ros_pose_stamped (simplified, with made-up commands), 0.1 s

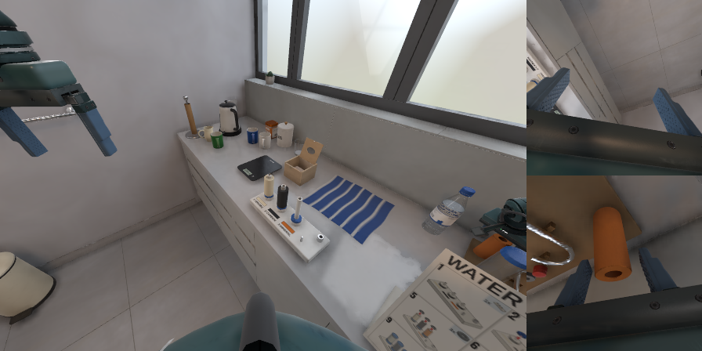R 422 -772 88, 12 -49 -86, 97 24 -1, 62. L 379 316 461, 0 0 -100, 0 100 0, 110. Base. Camera 116 -1 606, 79 -1 -62, -1 -100 0
right_pose: {position: {x: 0.4224, y: -0.7720, z: 0.0880}, orientation: {x: 0.594, y: 0.761, z: -0.163, w: 0.204}}
right_gripper: {position: 0.0622}
left_pose: {position: {x: 0.3795, y: 0.3165, z: 0.4614}, orientation: {x: 0.000, y: 1.000, z: 0.000, w: 0.000}}
left_gripper: {position: 0.1100}
base: {forward: 0.0000, left: 0.0000, turn_left: 0.000}

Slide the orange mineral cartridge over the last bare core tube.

right_pose: {position: {x: 0.4223, y: -0.7720, z: 0.0879}, orientation: {x: 0.594, y: 0.761, z: -0.163, w: 0.204}}
right_gripper: {position: 0.0302}
left_pose: {position: {x: 0.3794, y: 0.3165, z: 0.4614}, orientation: {x: 0.000, y: 1.000, z: 0.000, w: 0.000}}
base: {forward: -0.0001, left: -0.0001, turn_left: 0.000}
